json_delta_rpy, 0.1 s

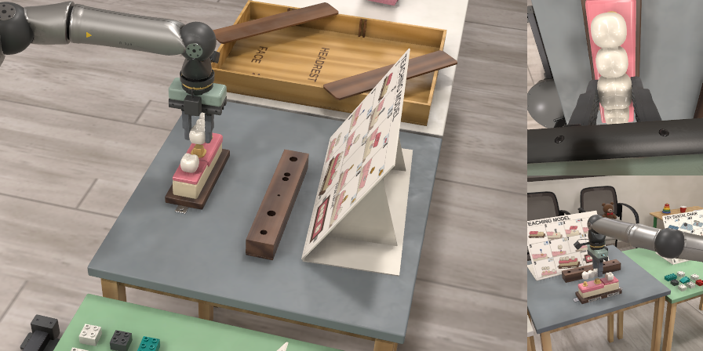R 329 -566 897, 0 0 -100, -31 -95 0, 34. Base. Camera -1187 -549 1979, 78 -8 -62, -8 -100 3

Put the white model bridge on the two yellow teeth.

{"arm": {"position": {"x": 0.3, "y": -0.2, "z": -2.5}, "rotation": {"roll": 0.0, "pitch": 0.2, "yaw": -0.1}, "grip": 0.22}}
